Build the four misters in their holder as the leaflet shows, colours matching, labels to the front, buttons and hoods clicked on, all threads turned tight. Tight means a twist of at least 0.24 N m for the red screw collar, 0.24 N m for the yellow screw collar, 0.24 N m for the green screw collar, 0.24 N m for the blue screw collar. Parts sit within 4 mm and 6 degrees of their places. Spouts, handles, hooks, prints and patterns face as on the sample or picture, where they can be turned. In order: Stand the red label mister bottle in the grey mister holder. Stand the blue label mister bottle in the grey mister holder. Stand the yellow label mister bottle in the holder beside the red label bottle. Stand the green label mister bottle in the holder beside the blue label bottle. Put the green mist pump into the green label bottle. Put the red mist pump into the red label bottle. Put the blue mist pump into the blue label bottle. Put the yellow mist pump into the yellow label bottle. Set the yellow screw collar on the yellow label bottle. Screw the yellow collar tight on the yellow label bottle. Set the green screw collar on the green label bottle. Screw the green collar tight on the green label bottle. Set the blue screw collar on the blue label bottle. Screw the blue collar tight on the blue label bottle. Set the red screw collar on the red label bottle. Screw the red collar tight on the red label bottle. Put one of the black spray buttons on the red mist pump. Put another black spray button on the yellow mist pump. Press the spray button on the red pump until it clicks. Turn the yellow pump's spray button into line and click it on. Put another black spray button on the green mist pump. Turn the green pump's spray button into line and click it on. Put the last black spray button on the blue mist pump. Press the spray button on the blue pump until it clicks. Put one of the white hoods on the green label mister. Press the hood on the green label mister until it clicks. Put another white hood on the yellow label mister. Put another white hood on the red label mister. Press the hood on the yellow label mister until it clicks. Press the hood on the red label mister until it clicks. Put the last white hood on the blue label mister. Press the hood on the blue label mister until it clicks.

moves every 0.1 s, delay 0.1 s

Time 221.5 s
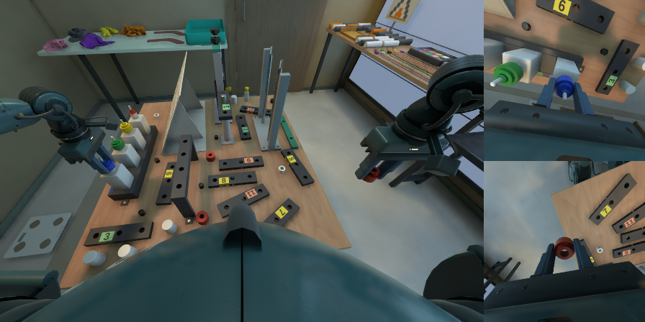C550 R579585306500600500400500500035e634526255 L399608329499600498507498400034e373539261 E500550

hold
hold
L501500500501501499500
L501500500501498499512
hold
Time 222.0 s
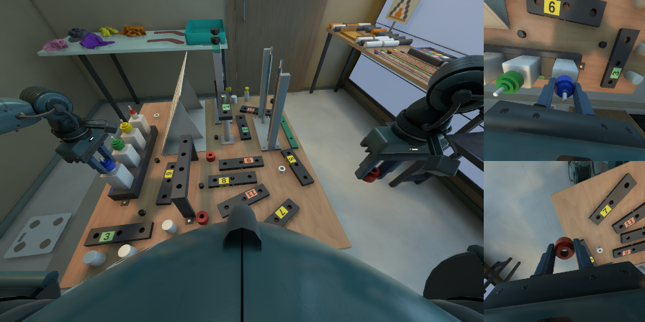C550 R579586306500600500400500500035e634526255 L399608329498600498499498400034e373539261 E500550

hold
L500500500500500500500
L500499500
L500493500
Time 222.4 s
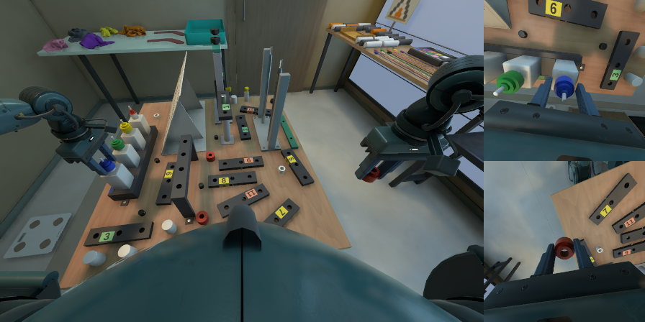C550 R579586306500600500400500500035e634526255 L399608329499600499501499400046e373539261 E500550

L500485500
L501473500
L504463500500502500479
L513458505502508502500
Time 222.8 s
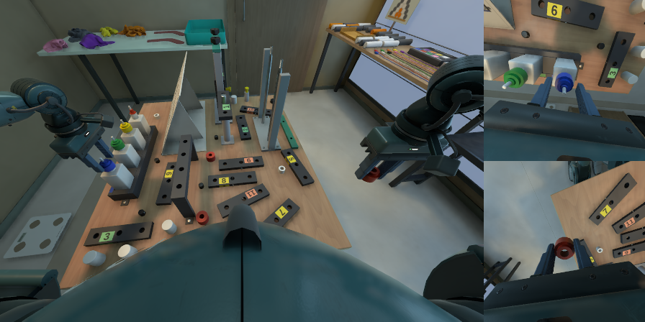C550 R579586306500600500400500500035e634526255 L399602329499600499501499400046e373538261 E500550

L524462511505515504500
L538476517507522505500e509487520
L547491520507527506500e513490528
L550503522507529507500e516494532
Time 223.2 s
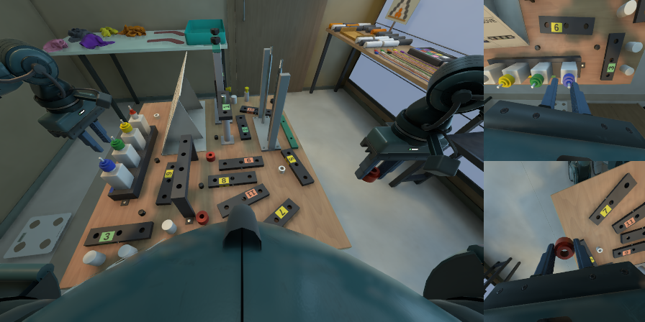C550 R579585306500600500400500500035e634526255 L409587333495600506481505402025e375534265 E500550

L552509523508530507500e518498533
L551512522508530507500e520498532
L551511521508529506500
L552511522509530506500
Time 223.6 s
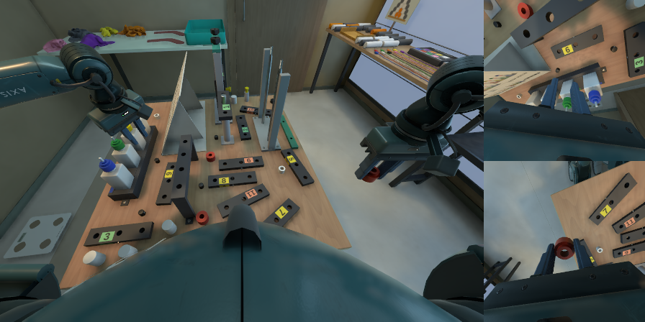C550 R579586306500600500400500500035e634526255 L430590342490598520441510420025e382532279 E500550

L553510522509530506500
L553510522509530506500
L553511522508530506500
L552510522508529507500e531502526
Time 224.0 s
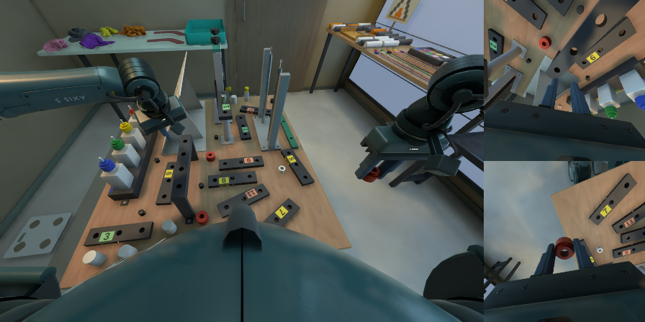C550 R579585306500600500400500500035e634526255 L452594352494593535412512454025e393533292 E500550

L553511521509529506500e532503524
L552515521510529506500e531507521
L549523519509530505500e527513517
L540534516508529504500e522519513
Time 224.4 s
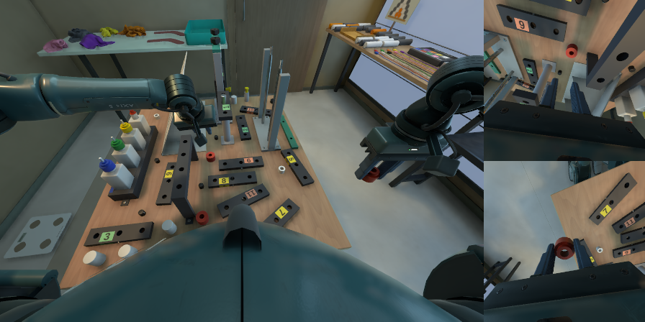C550 R579586306500600500400500500035e634526255 L474600360503588547400506496025e407535302 E500550

L530543512508526502500e516524508
L518546508506521500500
L508543504505515499500
L501534502504510499500
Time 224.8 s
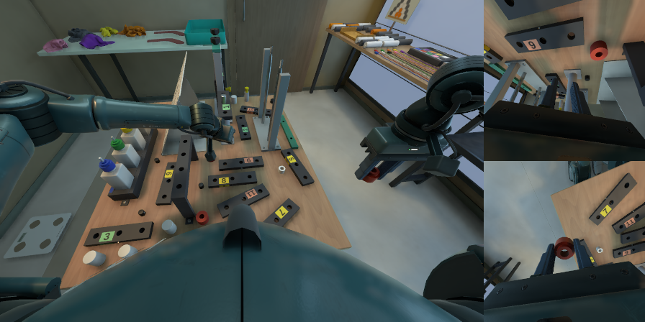C550 R579586305500600500400500500035e634526255 L488615365519583552406501534025e414544306 E500550

L500522500503506499500
L499510500
hold
hold
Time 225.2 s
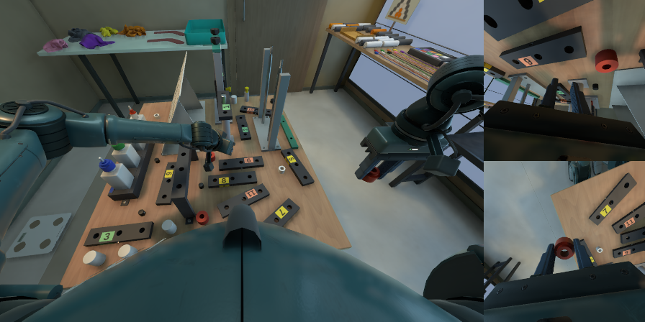C550 R579586306500600500400500500035e634526255 L489626365526581553410500544025e414550305 E500550

hold
L498501504
L496502508
L494504512500501500500
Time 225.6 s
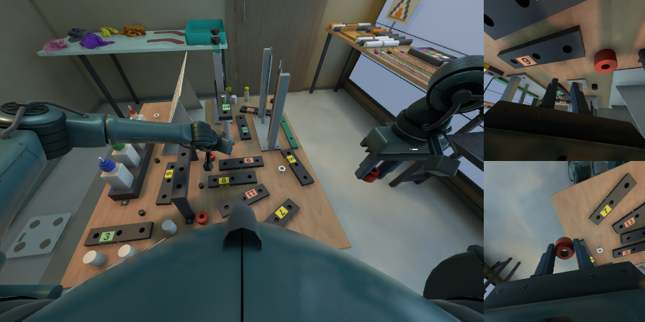C550 R579586306500600500400500500035e634526255 L488626367526581553410500544025e414550305 E500550

L493504513
L493504514500501500500
L494503514500501500500
L494503513500501500500
